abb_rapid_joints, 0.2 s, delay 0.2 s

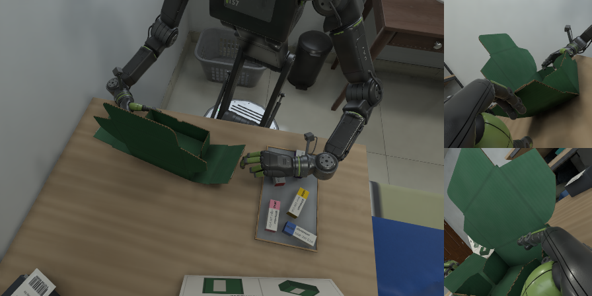R joints 12 22 -3 68 119 -68 -26, 475 -161 75, -13 99 -11, 96 15 22, 96, tips 15 -9 122, 24 105 124, 6 107 125, -10 40 66, -21 39 60. L joints 9 44 -15 86 125 -57 -89, 457 213 73, 28 -61 -74, -30 68 -67, 32, tips 15 -24 124, 24 -71 126, 6 -71 125, -10 -40 66, -22 -39 60. Torso joints 433. Base. Camera 778 271 798, -41 -20 -89, -48 88 2
T_ROB_R: MoveAbsJ [12.0,21.6,-2.8,67.7,118.7,-68.0,-25.5], vmax, fine, tool0;
T_ROB_R: g_MoveTo 96.0;
T_ROB_R: Set_thumb [15.5,-9.2,122.3];
T_ROB_R: Set_index [23.7,105.2,124.5];
T_ROB_R: Set_middle [6.1,106.9,125.2];
T_ROB_R: Set_ring [-9.9,40.1,66.1];
T_ROB_R: Set_little [-21.3,39.2,59.8];
T_ROB_L: MoveAbsJ [9.3,43.8,-15.5,85.8,124.9,-57.4,-88.9], vmax, fine, tool0;
T_ROB_L: g_MoveTo 32.1;
T_ROB_L: Set_thumb [14.7,-23.6,124.1];
T_ROB_L: Set_index [24.1,-70.8,125.7];
T_ROB_L: Set_middle [5.9,-70.7,125.2];
T_ROB_L: Set_ring [-9.8,-40.1,66.2];
T_ROB_L: Set_little [-21.6,-38.9,59.6];
Set_torso [432.9];
Set_base [0.0,0.0,0.0];

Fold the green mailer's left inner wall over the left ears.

T_ROB_R: MoveAbsJ [12.0,21.7,-3.3,66.7,118.4,-67.7,-23.9], vmax, fine, tool0;
T_ROB_R: Set_thumb [14.4,-8.1,122.7];
T_ROB_R: Set_index [23.8,105.4,124.3];
T_ROB_R: Set_middle [-2.0,104.1,125.1];
T_ROB_R: Set_ring [-10.0,40.1,65.4];
T_ROB_R: Set_little [-20.6,39.2,59.9];
T_ROB_L: MoveAbsJ [16.8,46.0,-24.1,89.5,119.4,-55.5,-80.2], vmax, fine, tool0;
T_ROB_L: g_MoveTo 49.0;
T_ROB_L: Set_thumb [14.7,-14.7,124.1];
T_ROB_L: Set_index [24.1,-78.9,125.7];
T_ROB_L: Set_middle [5.9,-78.8,125.2];
T_ROB_L: Set_ring [-9.9,-40.1,66.2];
T_ROB_L: Set_little [-21.4,-38.9,59.7];
